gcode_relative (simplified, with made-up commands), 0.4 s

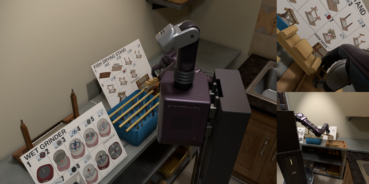R 148 -591 160, -14 -9 -99, 83 -56 -7, 22, tips 13 22 104, 20 56 105, 5 56 105, -8 35 48, -18 34 43. Base. Camera 109 778 1079, 9 -80 -60, -99 -12 1

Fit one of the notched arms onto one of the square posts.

G91 G1 X79.0 Y50.5 Z28.4 A0.6 B-6.5 C4.2 S7.0
